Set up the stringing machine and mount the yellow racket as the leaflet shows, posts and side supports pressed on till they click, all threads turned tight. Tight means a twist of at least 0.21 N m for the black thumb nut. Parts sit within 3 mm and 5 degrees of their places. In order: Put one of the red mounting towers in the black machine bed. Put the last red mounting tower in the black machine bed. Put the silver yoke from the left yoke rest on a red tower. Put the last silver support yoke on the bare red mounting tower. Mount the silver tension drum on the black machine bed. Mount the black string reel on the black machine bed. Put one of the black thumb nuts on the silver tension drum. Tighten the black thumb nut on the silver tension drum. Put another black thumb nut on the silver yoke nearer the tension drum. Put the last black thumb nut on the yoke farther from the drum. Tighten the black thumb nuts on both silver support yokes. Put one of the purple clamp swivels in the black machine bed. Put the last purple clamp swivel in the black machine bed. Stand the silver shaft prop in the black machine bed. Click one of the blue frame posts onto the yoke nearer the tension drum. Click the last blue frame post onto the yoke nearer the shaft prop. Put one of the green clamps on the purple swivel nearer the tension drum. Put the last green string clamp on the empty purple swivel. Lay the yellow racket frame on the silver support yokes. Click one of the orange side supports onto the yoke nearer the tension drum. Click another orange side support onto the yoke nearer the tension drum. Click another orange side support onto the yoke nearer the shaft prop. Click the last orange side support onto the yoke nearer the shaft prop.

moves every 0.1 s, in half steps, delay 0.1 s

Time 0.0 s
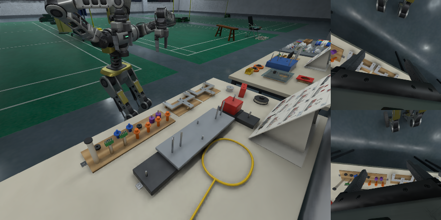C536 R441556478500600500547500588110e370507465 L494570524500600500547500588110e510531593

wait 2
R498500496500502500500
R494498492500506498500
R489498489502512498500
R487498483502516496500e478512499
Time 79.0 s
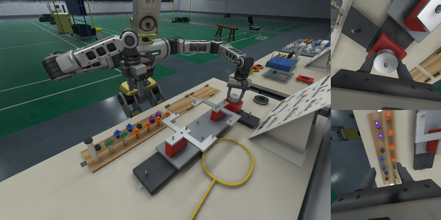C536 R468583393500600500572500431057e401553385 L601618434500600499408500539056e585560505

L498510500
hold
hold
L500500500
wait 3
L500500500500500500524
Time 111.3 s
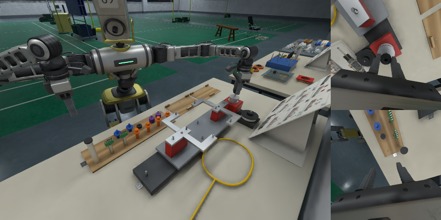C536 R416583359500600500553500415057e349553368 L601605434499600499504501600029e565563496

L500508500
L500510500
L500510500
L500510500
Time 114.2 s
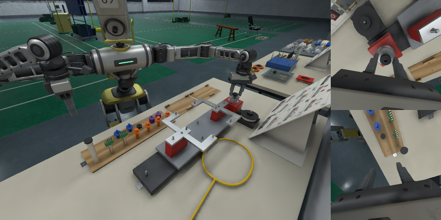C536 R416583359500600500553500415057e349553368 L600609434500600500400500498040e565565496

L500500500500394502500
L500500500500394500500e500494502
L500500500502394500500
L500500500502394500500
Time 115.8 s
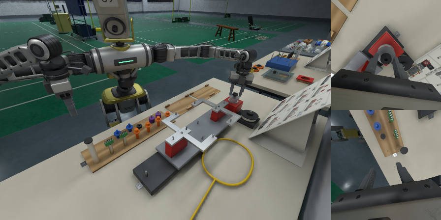C536 R416583359500600500553500415057e349553368 L601609434499600499597501475040e565565496

hold
L500500500500500500479
hold
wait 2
L500500500500504500500
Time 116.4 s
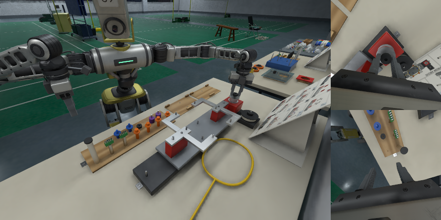C536 R416583359500600500553500415057e349553368 L601609434499600499597501475029e565565496

L500500500500538500500
L500500500500580500500
L500500500500602498500
L500500500498606498500
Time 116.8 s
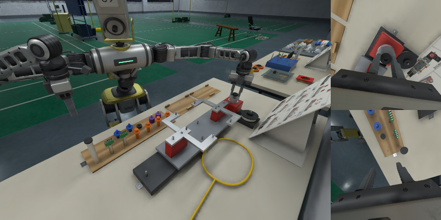C536 R416583359500600500553500415057e349553368 L600609434499600500579501438029e565565496

L500500500498608500500
L500500500498608498500
L502500498498608498500
L502500498498608498500
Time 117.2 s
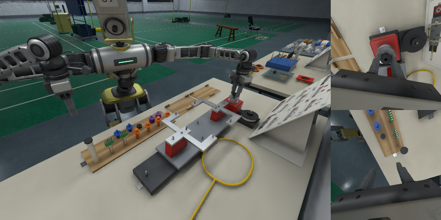C536 R416583359500600500553500415057e349553368 L600609434499600500518500402029e565565496

L502500498498608498500
L502500498498608500500
L502500496498606500500
L500500496496606500500
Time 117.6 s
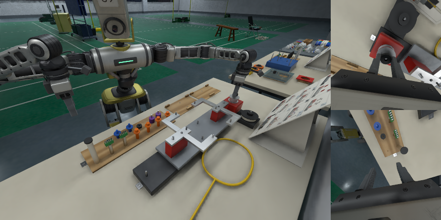C536 R416583359500600500553500415057e349553368 L600609434499600501432500427029e565566495

L500500496496608500500
L500500496498608500500e500494502
L500500496498608500500
L500500496498608500500
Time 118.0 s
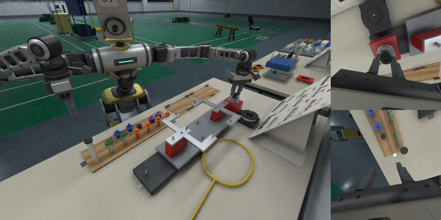C536 R416583359500600500553500415057e349552368 L601609434500600500400500500029e565565496

L498500496498608500500
L498500496498608500500
L498500496498608502500
L496500496498608502500
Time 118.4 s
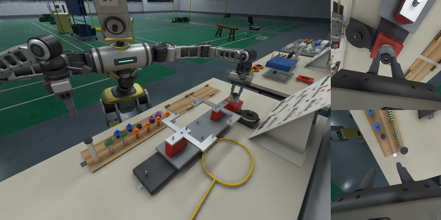C536 R416583359500600501553500415057e349552368 L601609434500600500432500573029e565565496

L496500496498608500500
L496500496498610500500
L496500496498610500500
L496500498498608500500
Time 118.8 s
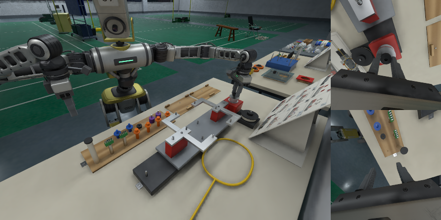C536 R416583359500600501553500415057e349552368 L601610434500600500498500600029e565565496

L496500498498608500500
L496500498500604502500
L496500498500570502500
L496500500500528502500
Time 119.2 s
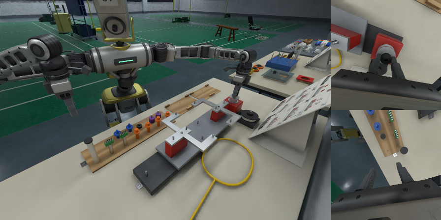C536 R416583359500600500553500415057e349552368 L601610434500600500576500565029e565566495

hold
hold
L496500500500500500511
hold
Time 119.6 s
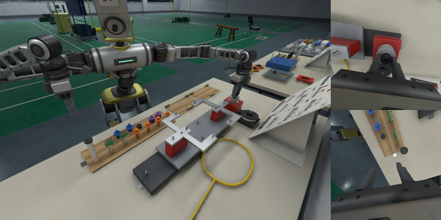C536 R416583359500600500553500415057e349552368 L601610434500600500580500560029e565566495

L498500500
hold
L500500500500496502500
L500500500500462502500
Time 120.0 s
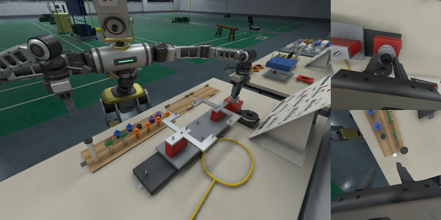C536 R416583359500600500553500415057e349552368 L600610434500600500580500560040e565566496

L500500500500420500500
L500500500500398500500
L500500500500392500500
L500500500500392500500
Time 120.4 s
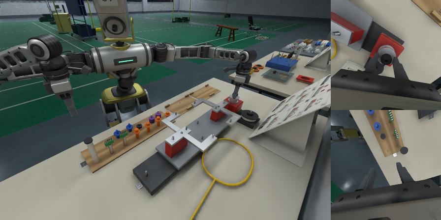C536 R416583359500600500553500415057e349552368 L600609434499600499530501595040e565566496

L500500500500392500500
L500500500500392502500
L500500500500394502500
L500500500500394500500
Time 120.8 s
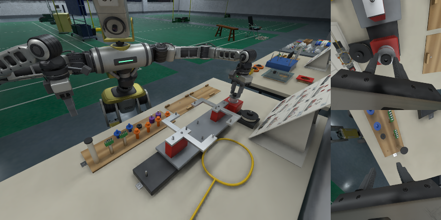C536 R416583359500600500553500415057e349552368 L600610434499600499450500587040e565566496

L500500500500392500500
L500500500500392500500
L500500500502392502500
L500500500502392502500
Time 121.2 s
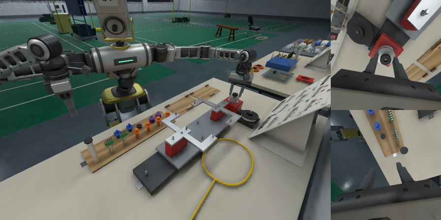C536 R416583359500600500553500415057e349552368 L600610434500600499402500522040e565567495

L500500500500394500500
L500500500500394500500e500494504
L500500500500392500500
L500500500500392500500
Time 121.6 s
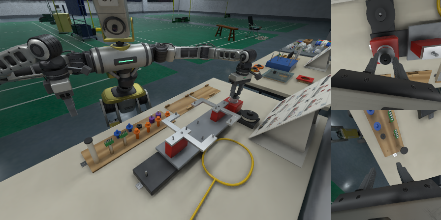C536 R416583359500600500553500415057e349552368 L600610434499600499418499443040e565566496

L500500500502392502500
L500500500502392502500
L500500500500394500500
L500500500500394500500
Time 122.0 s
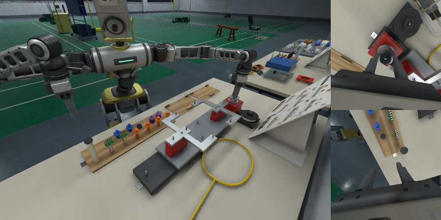C536 R416583359500600501553500415057e349552368 L600610434499600500476499403040e565566495

L500500500500392500500
L500500500502392500500
L500500500502392502500
L500500498500392502500
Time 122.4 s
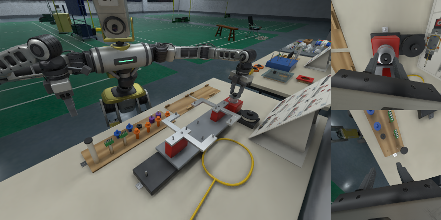C536 R416583359500600501553500415057e349552368 L600610434500600500555500417040e565567496

L500500500500396500500
L500500500500430500500
L500500500500474500500
L500500500500496500500
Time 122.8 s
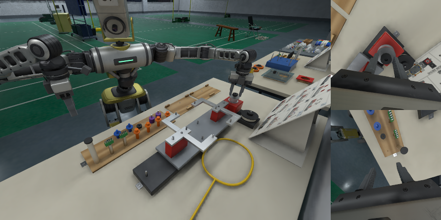C536 R416583359500600500553500415057e349552368 L600609434500600499596500473040e565567496

hold
L500500500500500500479
hold
hold
hold
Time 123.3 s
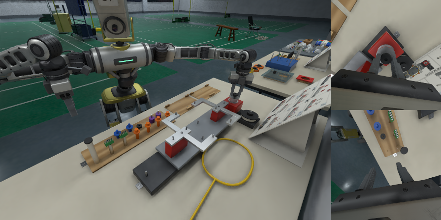C536 R416583359500600500553500415057e349552368 L601610434500600499597500475029e565567496

L498500500500504500500
L498500500500538500500
L498500500500580500500e502494500
L500500500500602500500
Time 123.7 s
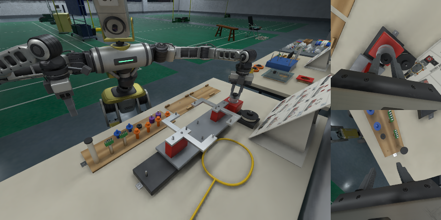C536 R416583359500600500553500415057e349552368 L601610434500600499585500447029e565566496

L500500500500608500500
L500500500500608500500
L500500500498608500500
L500500498498608500500
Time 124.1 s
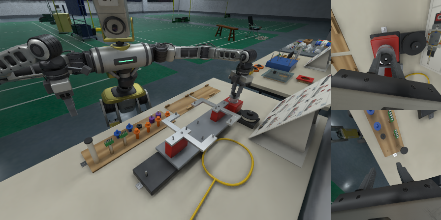C536 R416583359500600500553500415057e349552368 L600610434499600500528500404029e565566495

L500500498498608498500
L500500498498608498500
L500500498498608500500
L500500498498608500500
